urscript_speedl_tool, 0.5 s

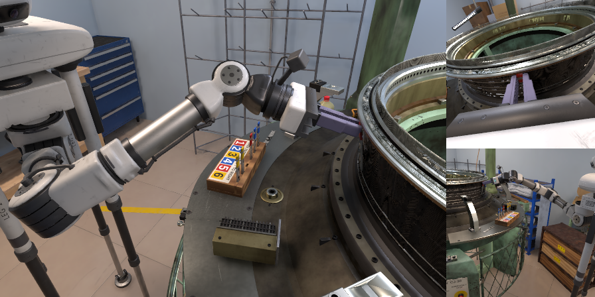R 213 248 448, 93 30 -21, -22 0 -97, 11. Base. Camera 1575, -2 53 84, 100 4 0

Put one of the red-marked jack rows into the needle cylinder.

speedl(in_tool([0.002, 0.000, 0.013, 0.00, 0.00, 0.00]), a=5)
rq_move(255)
set_base([0.000, 0.000, 0.000])
